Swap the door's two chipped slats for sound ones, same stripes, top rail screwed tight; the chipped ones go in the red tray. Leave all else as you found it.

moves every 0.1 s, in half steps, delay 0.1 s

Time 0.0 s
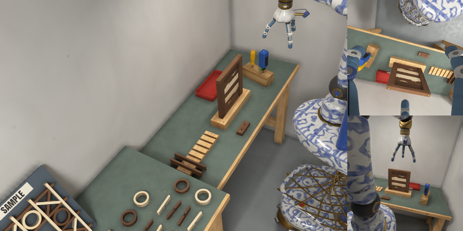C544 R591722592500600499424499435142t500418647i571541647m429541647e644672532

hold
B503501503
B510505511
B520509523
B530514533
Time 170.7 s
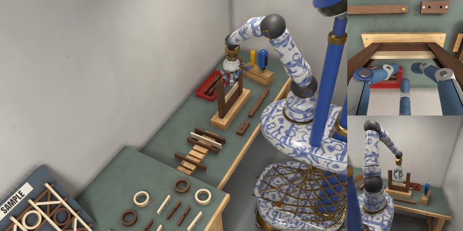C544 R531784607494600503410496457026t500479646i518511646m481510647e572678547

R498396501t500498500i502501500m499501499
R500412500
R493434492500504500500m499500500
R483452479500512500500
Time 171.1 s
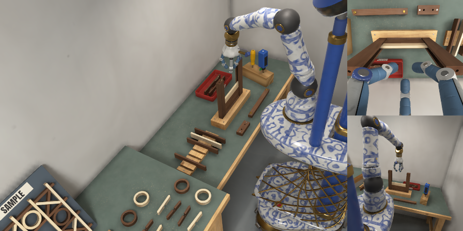C544 R530765606494600503409496458029t500477646i520511646m481511646e583675545

R472472464499522498500
R463488452498530501500
R456500444500534500500
R453502437500538500500
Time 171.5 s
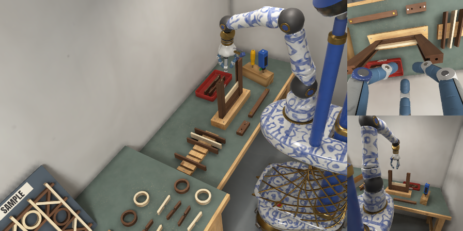C544 R524762597495600504403496477030t500477646i520511646m480511647e584674542

R451502431500538500500
R450502434501538502500e479506470
R450502434501540502500
R452502433498540501500
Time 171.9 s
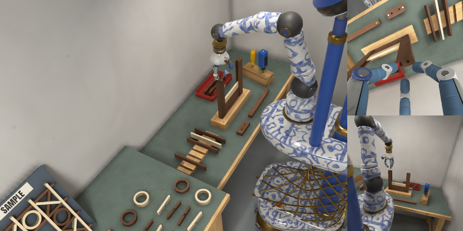C544 R513762583497600506400496505030t500477646i520511646m480511647e580675536

R452502435498540501500
R452502433498540501500
R450506434501538502500
R453514437501538502500
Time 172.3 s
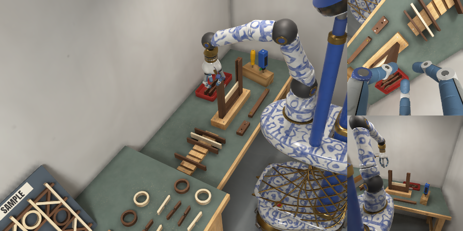C544 R503763569499600507406497533030t500477646i520511646m480511647e573679529

R455532441500540500500e456530451
R457552442498540501500e449536449
R462574448499536503500
R469590456499534503500
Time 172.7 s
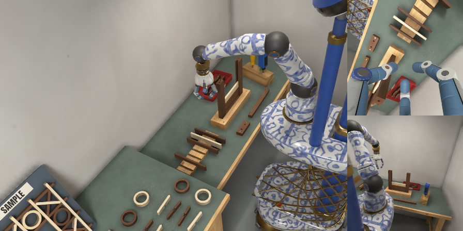C544 R493776556501600507421496561030t500477646i520512646m480511647e563686519

R474600463500532500500
R475602465500530500500
R475604465499530503500e450556466
R475604465499530503500e452560466
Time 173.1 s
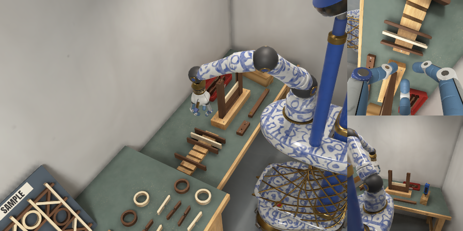C544 R488797548503600507436497577030t500477646i520512646m480511647e552697512

R474604463499530503500e453564469
R475604465501530502500
R478600468501524502500
R484596476499518503500
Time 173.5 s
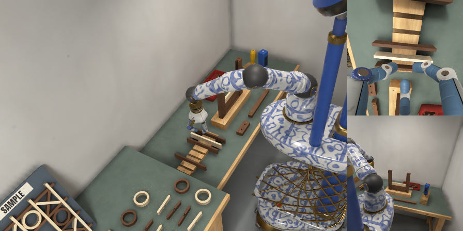C544 R483816542504600507451496587030t500477646i520512646m480511647e542711506

R490580487499512503500
R496558495
R499534496
R500514500
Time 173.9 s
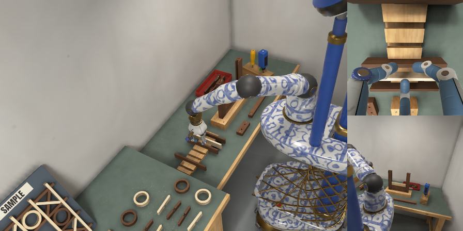C544 R482830540504600506456496590030t500477646i520512646m480511647e538719506

hold
hold
hold
R500498500500502500500
R500504500
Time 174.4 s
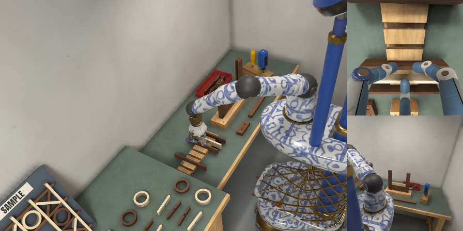C544 R482830540504600506456496590030t500477646i520512646m480511647e537719506

R500522500500500500500e494516496
R501538502t500502500i498499500m502499500e488526498
R503542501t500503499i496498498m505498498e487528499
R500534500t500502500i498499500m501499500
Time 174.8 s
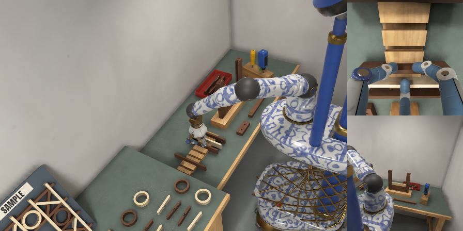C544 R482836540504600506457496590027t500478646i519511646m482510646e535723505

R500520500t500502499i497498499m504498498
Rt500504499i496497499m505497498
Rt500500501i499500500m501500500
Rt500502500i497499499m503499499
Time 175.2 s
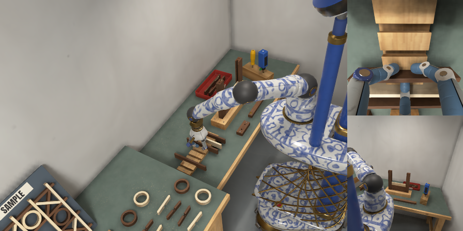C544 R482839540504600506457496590020t500481645i516509645m485508645e535725506

Rt500502499i497499499m503498499
Rt500503499i496498499
Ri497498499m503498499
hold
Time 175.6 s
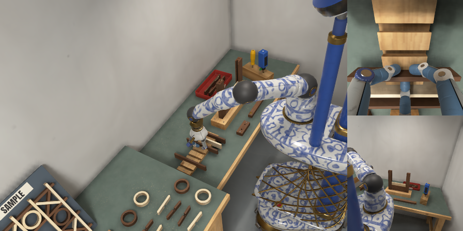C544 R482839540504600506457496590016t500483645i514508645m486508645e535725506

Ri498499499m504498499
Rt500502500
hold
hold
R500482500
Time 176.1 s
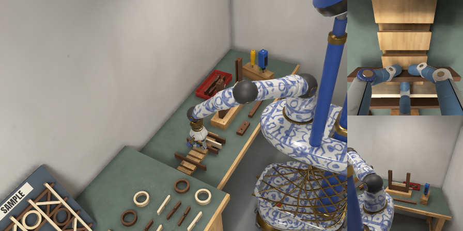C544 R482839540504600506457496590014t500484645i513507644m487508645e535725506

R500460500t500501500m503499499
R502436499i498500500m503498499
R503422501500498500500
R506406510499492498500
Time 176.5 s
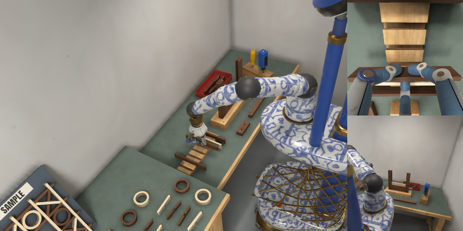C544 R482825540503600506455496589015t500484646i513507645m487508646e539717505

R513398521497484499500e536438514
R519394527497478499500
R521394530497474497500
R522394534497474497500
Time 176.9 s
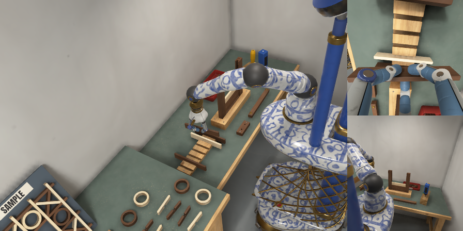C544 R486805545503600504443498582014t500484646i513507645m487508646e547703510

R523398536497472497500
R525398535497472497500e541448533
R523398536497472497500e541454531
R522396534497472497500e541456533
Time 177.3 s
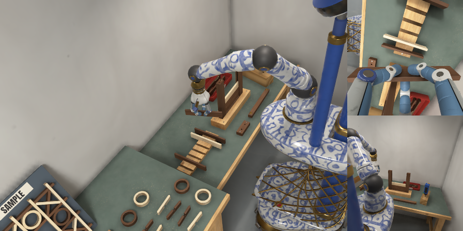C544 R491781553503600502426501567014t500484646i513507645m487508646e556691517

R523396536495472498500e541460537
R526404539495470498500
R531416546497468497500
R537436554497466497500
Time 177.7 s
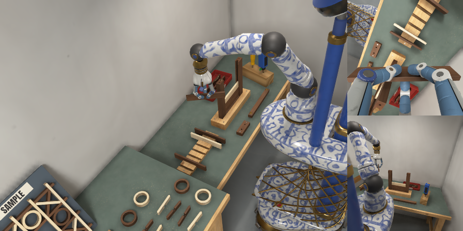C544 R496764560503600500415503552014t500484646i513507645m487508646e565683525

R542456561495462498500
R543478564495462498500
R546492566495462498500
R548498565494462496500
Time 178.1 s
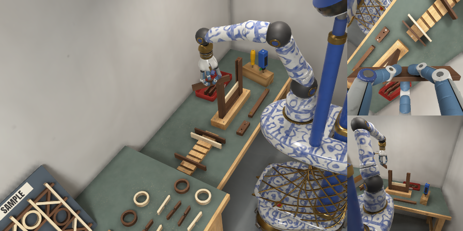C544 R505758573504600497404505526014t500484646i513507645m487508646e571679534

R548498565495462498500
R546498566495462498500e503498523
R547500567497462497500
R545500564497462497500
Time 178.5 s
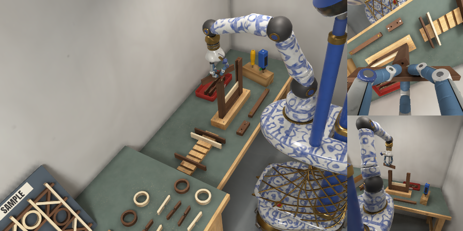C544 R515758587507600494400507499014t500484646i513507645m487508646e572678539

R548500567495462498500
R548498565495462498500
R545498564495462498500
R540498557497466497500
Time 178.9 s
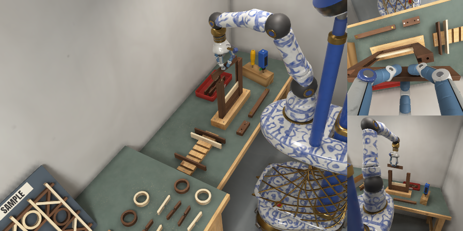C544 R525757600509599492404507471014t500484646i513507645m487508646e572678546

R533500549497472499500
R522508532497480499500
R514514518499488498500
R507510508
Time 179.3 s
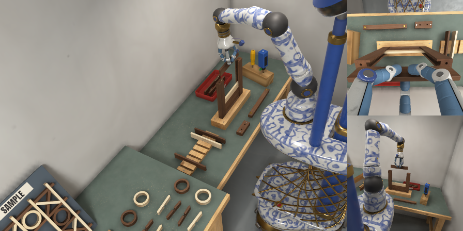C544 R530759608511599492410507457014t500484646i513507645m487508646e571679549

hold
hold
hold
R496514501499502496500
R494528502499502492500
